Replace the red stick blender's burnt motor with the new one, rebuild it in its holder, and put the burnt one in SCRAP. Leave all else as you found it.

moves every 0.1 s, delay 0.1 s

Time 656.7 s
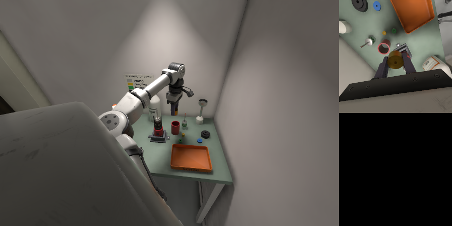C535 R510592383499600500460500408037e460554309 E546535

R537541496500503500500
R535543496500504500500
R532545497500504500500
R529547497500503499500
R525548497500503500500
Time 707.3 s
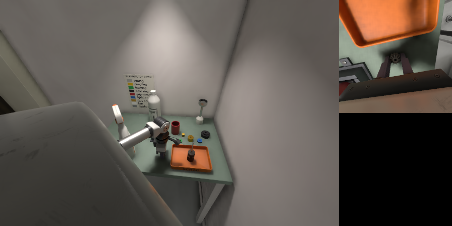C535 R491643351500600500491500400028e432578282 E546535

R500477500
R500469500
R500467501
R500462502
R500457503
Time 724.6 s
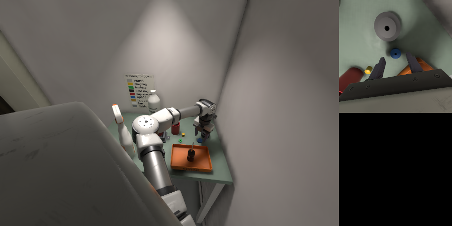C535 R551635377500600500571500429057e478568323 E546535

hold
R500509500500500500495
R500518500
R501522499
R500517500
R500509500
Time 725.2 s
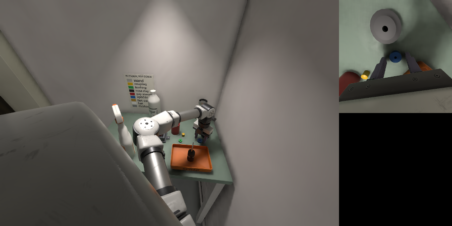C535 R551641376500600500571499429052e478570323 E546535

R500503500
hold
hold
hold
hold
R500500500500500500477
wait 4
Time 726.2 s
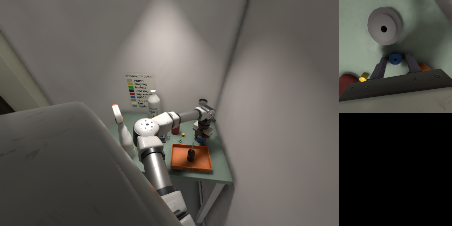C535 R551643376500600500571500429045e478572323 E546535

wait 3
R500500500500500500496
hold
hold
R499487500500502500504
R497473501500504500500
R489459502500508500500
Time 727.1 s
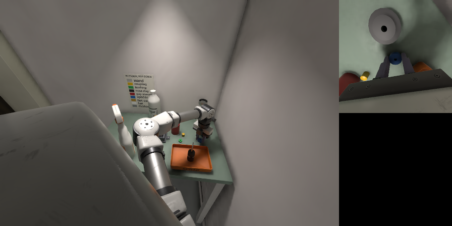C535 R551640376500600500570500428032e478571323 E546535

R481453502500512500500
R474451504500514500500
R469454504500515500500
R465458505499514501500
R462459505499514501500
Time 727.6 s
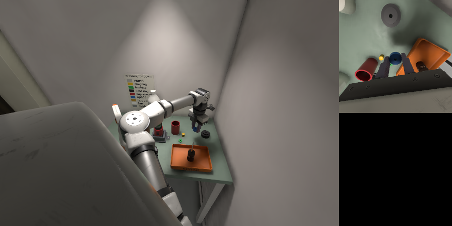C535 R539617378501600500552500415032e472560318 E546535

R460461505500514500500
R459463505500514500500
R457464506500514500500
R457465506499515500500
R455467506499514500500
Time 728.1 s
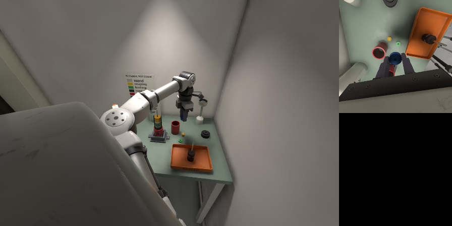C535 R518597381501600500529500404032e463553311 E546535

R454469506500514501500
R452472507500514501500
R452475507500514501500
R452481506500514500500
R455489506500513500500
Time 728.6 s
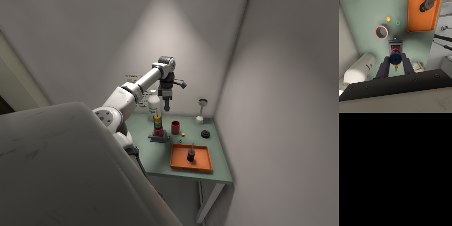C535 R495583384500600500505500400032e458548305 E546535

R466501504500510500500
R481511503500507500500
R492511501500504501500
hold
hold
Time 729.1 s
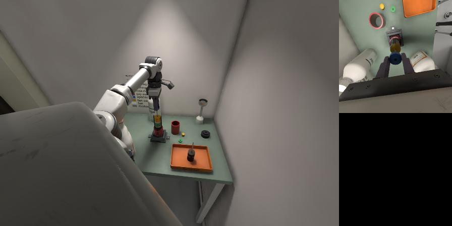C535 R482584386500600500491500400032e455550303 E546535

hold
R501505500
R501510500
R500515500
R500518500
R500523500
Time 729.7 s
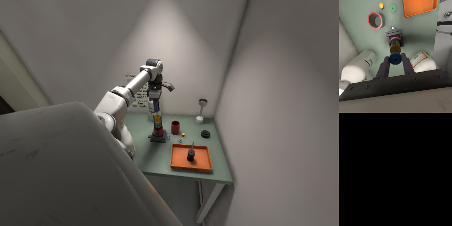C535 R482588386500600500491500400032e454551303 E546535

R500525499
R500522499
R500515500
R500508500
hold
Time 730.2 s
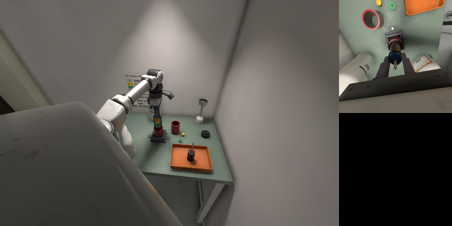C535 R483598386500600500491500400032e451556302 E546535

hold
hold
R501501500499500500519
hold
hold
hold
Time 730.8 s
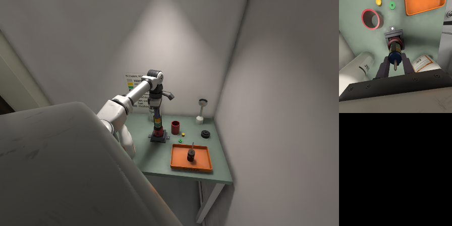C535 R483598386499600500491500400032e451557302 E546535

R500501500
hold
hold
hold
R500487500500500500527
R500473500
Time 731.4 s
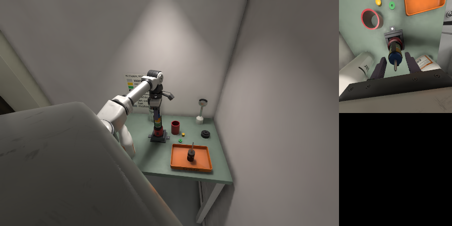C535 R483599386500600500491500400051e451557302 E546535

R501461500500498500500
R502460501500495500500
R509469504500490500500
R517483508501487500500
R523501511501484500500
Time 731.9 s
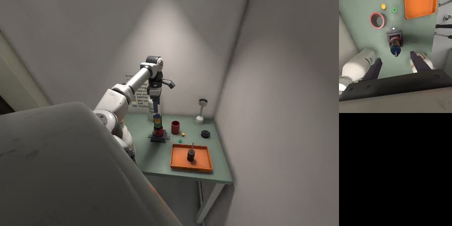C535 R484583386500600500498500400078e456549304 E546535

R525514512500482500500
R525522511500481500500
R523525510500481500500
R522527510501481500500
R521528510500481500500
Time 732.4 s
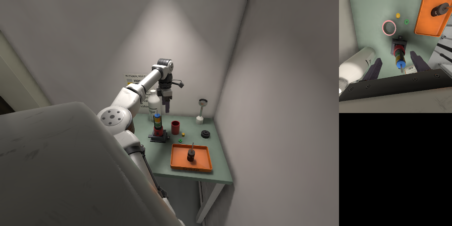C535 R496589392500600500529500404078e463551310 E546535

R520529509500482500500
R518530508501482500500
R517531507501481500500
R516531507501481500500
R514532506500482500500
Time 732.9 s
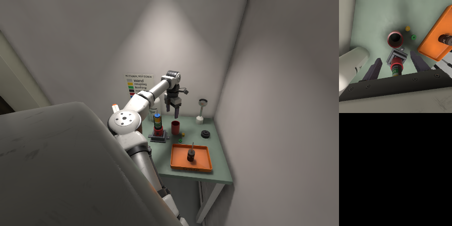C535 R506604396500600500559500419078e467557315 E546535

R511533505500482500500
R508530504500484500500
R504525502501487500500
R502514501501492500500
R500505500
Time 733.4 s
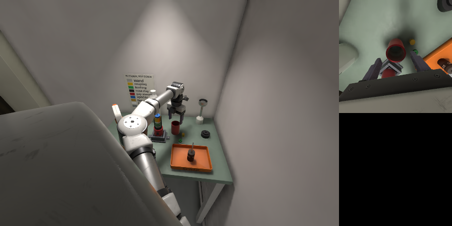C535 R511619398500600500580500440078e469564318 E546535

R500500500
hold
R500502500
R500510500
R500519500
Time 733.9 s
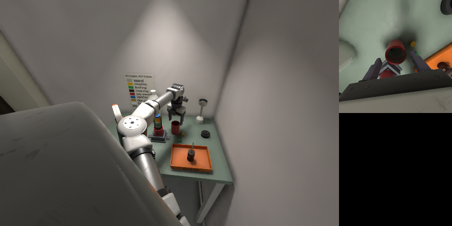C535 R511621398500600500581500442078e469564318 E546535

R500521500
R500518500
R500510500
hold
hold
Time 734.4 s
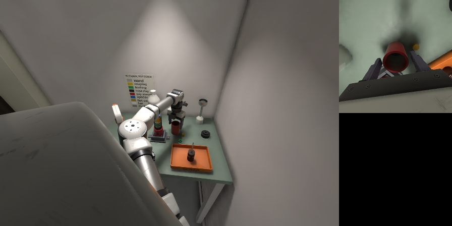C535 R511629398500600500581500442078e469568318 E546535

R500500500500500500478
hold
hold
hold
hold
hold
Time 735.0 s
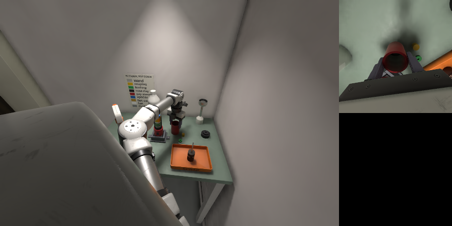C535 R511629398500600500581500442059e469568318 E546535

hold
R500500500500500500496
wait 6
R500485500500497500504
R500470500500493500500
R500454500500487500500
R500448499500482500500
R499443500500480500500
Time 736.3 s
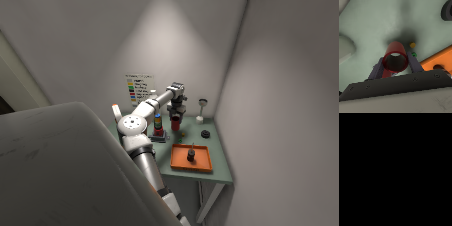C535 R511616398500600500588500453059e469563318 E546535

R499442500500480500500
R498443499500480500500
R496443498501479500500
R492444496500479500500
R487446494500479500500
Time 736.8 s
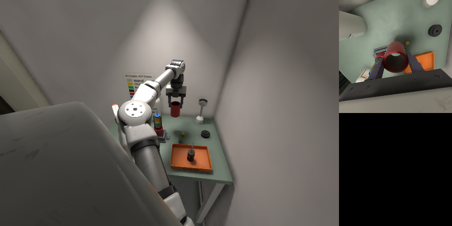C535 R510587398500600500599500487059e474549316 E546535

R478452490500480500500
R467460486500480500500e488489489
R457475482500480500500e474501487
R452490480500480500500e465507484
R456502481500482500500e465507482
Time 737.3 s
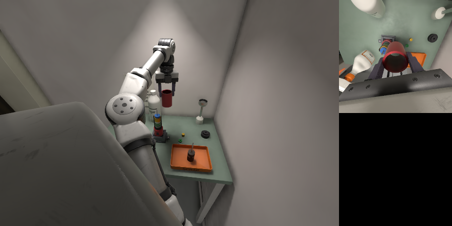C535 R494568391500600500597500523059e472541311 E546535

R465509485500485500500
R480519491499491500500e480505487
R493526497499496500500
R500528500
R500525500
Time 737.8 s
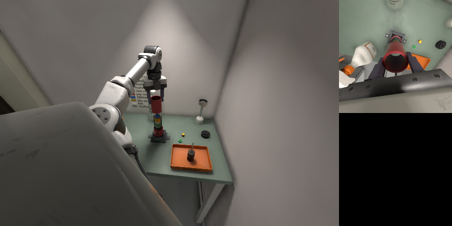C535 R482576386500600500591500540059e458545304 E546535

R500514500
R500505500
hold
hold
R500504500
R500507499
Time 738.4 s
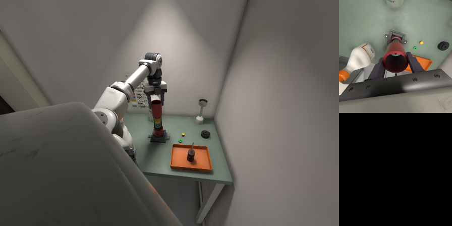C535 R482581386500600500592500540059e456548303 E546535

R500509500
R500507500
R500504500
R500502500
hold
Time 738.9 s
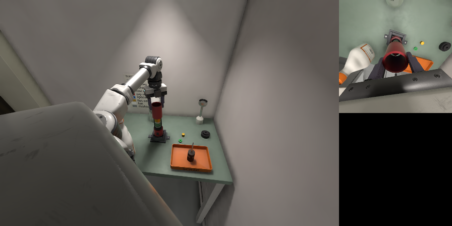C535 R482584386500600500592500540059e455550303 E546535

hold
R500510500
R500522500
R500531500
R500533500
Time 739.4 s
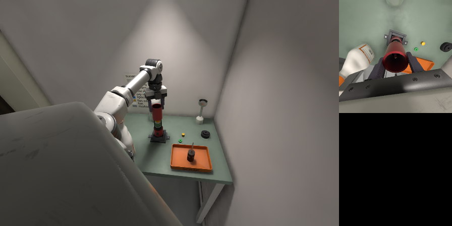C535 R483588386500600500592500540059e454552303 E546535

R500530499
R500524500
R500513500
hold
hold
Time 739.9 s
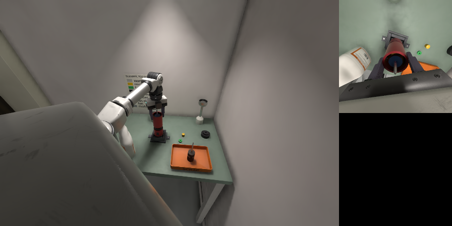C535 R483601386500600500592500540059e451558302 E546535

hold
hold
R500503500
R501507500
R501509500
R500507500
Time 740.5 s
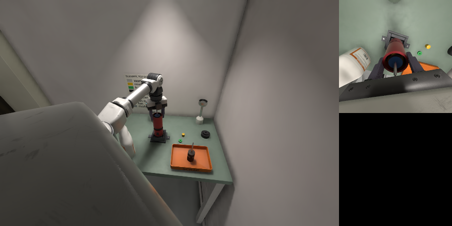C535 R483603386500600500592500540059e450558302 E546535

R500504500
hold
hold
hold
R500502500
R500505500
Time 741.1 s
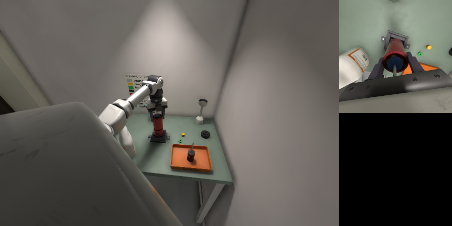C535 R483605386500600500591500540059e450559302 E546535

R499507500
R499506500
hold
hold
R500502500
R500501500
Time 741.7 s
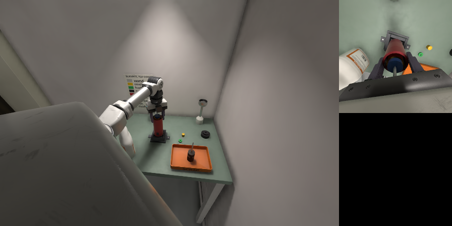C535 R483606386500600500591500540059e450560302 E546535

hold
hold
R500501500500500500520
hold
hold
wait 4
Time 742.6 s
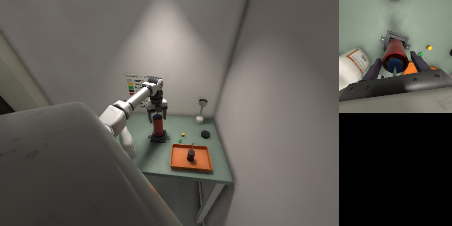C535 R483606386500600500591500540079e450560302 E546535

hold
R500486500
R500470500
R501454500
R501449500500499500500
R507454501500497500500
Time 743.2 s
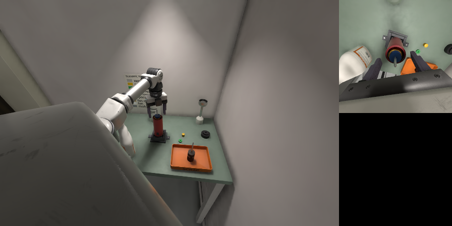C535 R483593386500600500591500540079e452555302 E546535

R514467501500494500500
R530484502500490501500
R544498502500486501500
R553510503500485500500
R554516503501484500500
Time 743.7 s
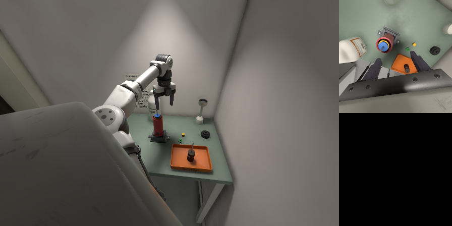C535 R497583386500600500584500555079e460547306 E546535

R553521503501483500500
R553523502500483500500
R552526503500484499500
R551528503500484500500
R549529503500483500500
